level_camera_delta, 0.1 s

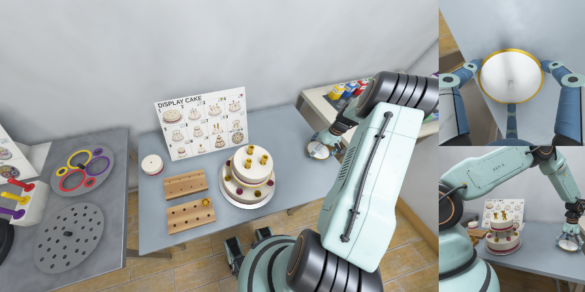R 518 719 475, -1 100 0, -92 -1 40, 109, tips 0 -64 147, 53 31 147, -54 31 147. Base. Camera 746, 0 82 57, 100 0 0

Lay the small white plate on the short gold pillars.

R491470497497500510485t500514501i482490500m518490500 B500500500
